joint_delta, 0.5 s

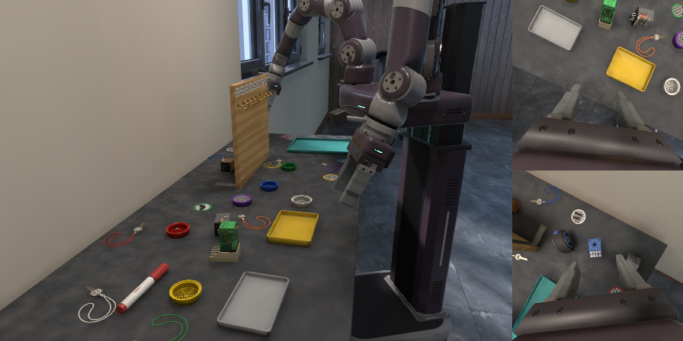R joints 58 21 44 82 -135 -34 -110, 357 -500 155, 40 11 -91, 24 -97 -1, 66. L joints 55 29 26 103 67 25 52, 357 467 143, 42 -7 -91, -18 -98 -1, 62. Torso joints 759. Base. Camera 620 1101 429, -13 -93 -33, -99 15 -4

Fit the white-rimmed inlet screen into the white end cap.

R406636443383444446501500 B500500500
